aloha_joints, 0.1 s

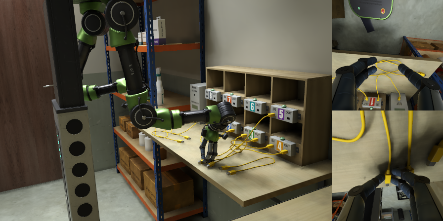R joints 14 2 90 38 -111 91, 403 -249 880, -27 0 -96, -4 -100 1, 11, tips 0 -13 146, 12 17 146, -12 13 148. L joints -27 -35 135 -43 -104 -66, 283 218 977, 27 0 -96, 0 100 0, 46, tips 0 32 145, 12 -32 146, -12 -31 146. Torso joints 755. Base. Camera -244 -1295 1402, 40 89 -23, 91 -42 -5
[-0.479, -0.608, 2.361, -0.758, -1.819, -1.157, 0.37, 0.000, 0.032, 0.145, 0.012, -0.032, 0.146, -0.012, -0.031, 0.146, 0.252, 0.033, 1.569, 0.661, -1.940, 1.596, 0.09, 0.000, -0.013, 0.146, 0.012, 0.017, 0.146, -0.012, 0.013, 0.148, 0.755, 0.000, 0.000, 0.000]

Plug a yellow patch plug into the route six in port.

[-0.478, -0.607, 2.362, -0.758, -1.820, -1.159, 0.37, 0.000, 0.033, 0.145, 0.012, -0.032, 0.146, -0.012, -0.031, 0.146, 0.253, 0.033, 1.554, 0.666, -1.938, 1.592, 0.07, 0.000, -0.014, 0.145, 0.012, 0.013, 0.147, -0.012, 0.013, 0.146, 0.754, 0.000, 0.000, 0.000]
